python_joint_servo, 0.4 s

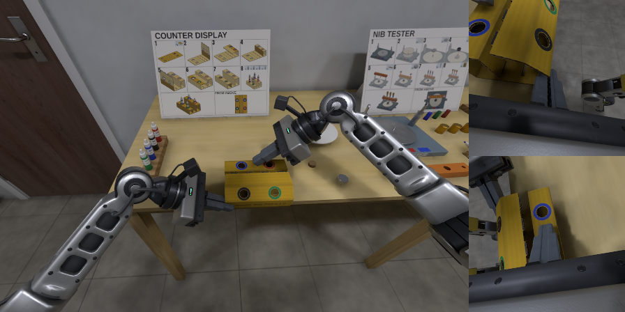R joints 45 32 -40 95 -93 81 -48, 462 -61 854, -2 71 -71, 100 3 0, 0. L joints 10 25 -26 118 -113 72 -54, 365 16 799, 13 -82 -56, -99 -4 -17, 2. Torso joints 330. Base. Head 0 45. Camera 121 0 1206, 71 0 -70, 0 -100 0
right.servo_j([0.785, 0.560, -0.701, 1.664, -1.623, 1.411, -0.845])
right.gripper.move(0.000)
left.servo_j([0.173, 0.430, -0.445, 2.065, -1.977, 1.258, -0.945])
left.gripper.move(0.002)
torso.move(0.330)
base.move(0.000, 0.000, 0.000)
head.move(0.001, 0.780)

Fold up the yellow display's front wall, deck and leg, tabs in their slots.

right.servo_j([0.785, 0.559, -0.703, 1.662, -1.625, 1.412, -0.846])
left.servo_j([0.088, 0.457, -0.451, 2.129, -2.061, 1.125, -1.110])
left.gripper.move(0.000)
